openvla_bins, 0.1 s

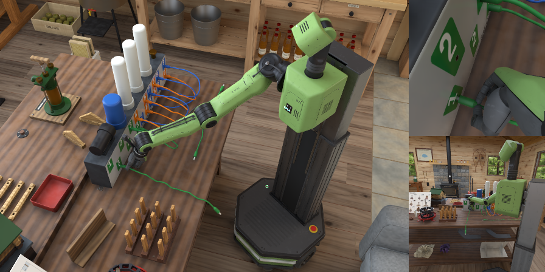R -346 153 1848, -55 79 25, 21 -16 96, 0, tips 16 38 106, 19 54 109, 7 45 63, -10 43 55. Base. Camera 2345, 0 -65 -76

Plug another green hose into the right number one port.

128 127 129 128 128 128 0 128 128 128 128 128 128 128 128 128 128 128 128 128 128 128
